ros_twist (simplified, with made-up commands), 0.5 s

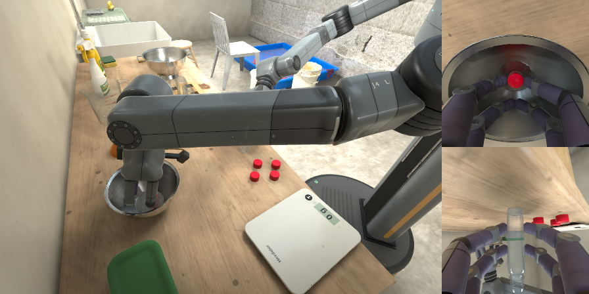R 562 308 56, 4 88 -47, -100 5 0, 25, tips 22 -21 175, 22 22 175, -22 22 175, -22 -22 175. L 744 613 36, 21 12 -97, -49 87 0, 23, tips 22 21 176, 22 -21 176, -22 -7 171, -22 8 171. Camera 454 852 490, 25 -70 -67, -94 -35 2

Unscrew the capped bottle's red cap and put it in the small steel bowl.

right_twist: {linear: {x: 0.000, y: 0.000, z: 0.000}, angular: {x: 0.00, y: 0.00, z: 0.00}}
right_gripper: {position: 0.010}
right_thumb: {thumb_x: 0.000, thumb_y: 0.000, thumb_z: 0.000}
right_index: {index_x: 0.000, index_y: 0.000, index_z: 0.000}
right_middle: {middle_x: 0.000, middle_y: 0.000, middle_z: 0.000}
right_ring: {ring_x: 0.000, ring_y: 0.000, ring_z: 0.000}
left_twist: {linear: {x: 0.000, y: 0.000, z: 0.000}, angular: {x: 0.00, y: 0.00, z: 0.00}}
left_gripper: {position: 0.031}
left_thumb: {thumb_x: 0.000, thumb_y: 0.015, thumb_z: 0.003}
left_index: {index_x: 0.000, index_y: -0.018, index_z: 0.004}
left_middle: {middle_x: 0.000, middle_y: -0.023, middle_z: 0.005}
left_ring: {ring_x: 0.000, ring_y: 0.021, ring_z: 0.005}
